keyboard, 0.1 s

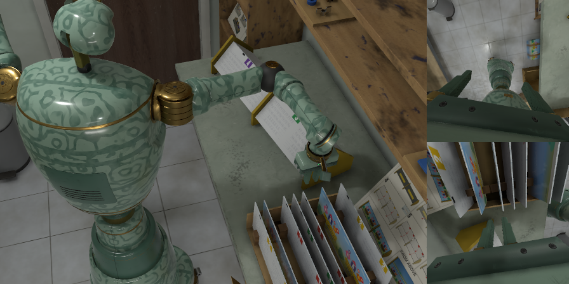R 266 1145 879, -2 100 7, -95 0 -31, 18. L -429 963 1364, 0 100 0, 99 0 -16, 110. Base. Camera 1357, -1 74 67, 100 2 0

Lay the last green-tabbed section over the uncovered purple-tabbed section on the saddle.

R> a6 f2 s21 e1
